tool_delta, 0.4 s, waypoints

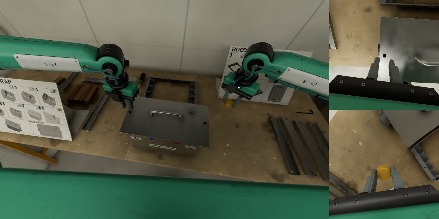R 278 430 358, 0 100 1, -78 -1 63, 33. L -154 424 331, 0 100 -1, 96 0 -29, 22. Base. Head 3 53. Camera 636, 0 80 59, 100 0 0

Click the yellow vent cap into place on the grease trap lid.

R627602468500501502467 L500498501500500500500 B500500500
